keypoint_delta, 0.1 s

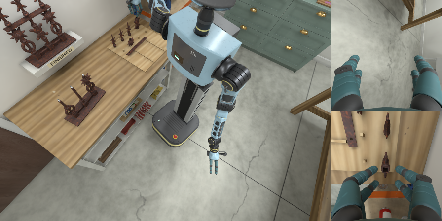R -188 836 1272, -2 100 0, -85 -2 53, 37, tips 19 -27 131, 19 26 131, -19 26 131, -19 -26 131. L 438 1209 123, 11 70 -71, -29 -66 -69, 112, tips 19 66 131, 19 -66 131, -19 -66 131, -19 66 131. Base. Camera 1827, 6 90 43, 100 -7 0

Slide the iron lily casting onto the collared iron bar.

R500519501505499495502500506t500499500i500501500m500500500r500499500 L500500500r500500500 B500500500
